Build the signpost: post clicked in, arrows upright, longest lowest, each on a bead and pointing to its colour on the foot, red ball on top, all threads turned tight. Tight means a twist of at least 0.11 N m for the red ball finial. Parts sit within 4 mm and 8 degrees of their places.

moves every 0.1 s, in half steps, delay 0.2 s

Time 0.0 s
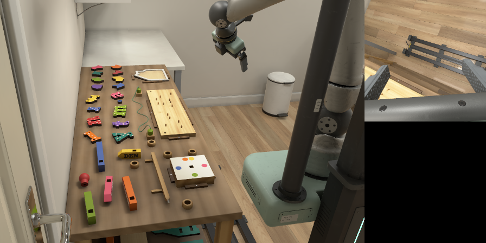C528 R550590542530578555562528427110e605508468

hold
B504500500
B514500500
B528500500
B541500500
B551501500
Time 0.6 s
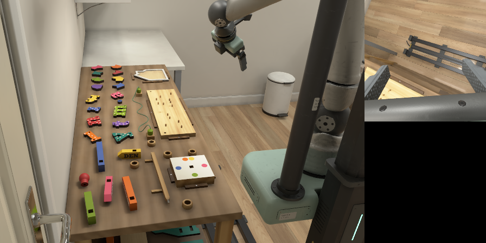C528 R549590547530578555562529427110e604508474

B557501500
B559500500
B558500500
B553500500
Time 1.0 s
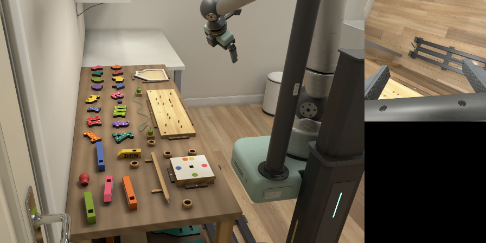C528 R544590571530578555562528427110e598508498

B545501500
B535501500
B522500500
B508500500
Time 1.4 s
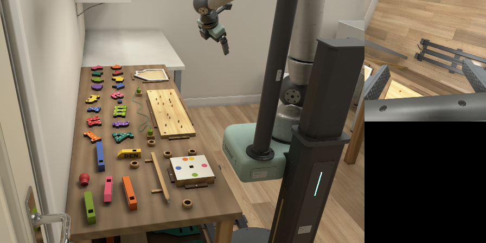C528 R539590592530578555562528427110e593508518

hold
hold
hold
hold
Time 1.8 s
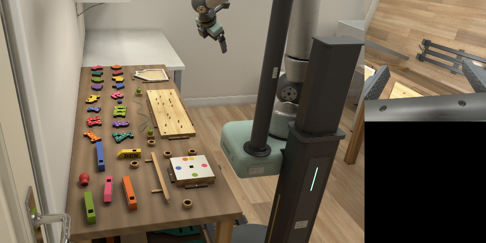C528 R538590593530578555562528427110e593508520

hold
hold
R494500494500504504500
R485502487498510510500
R477502477497518514500
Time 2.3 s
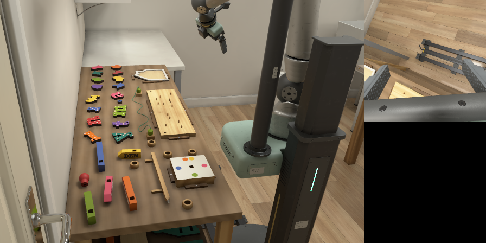C528 R538590593530578555561529426110e593508520

R468502468497526520500
R458504458495534526500
R449502446493540530500
R441502433491544530500
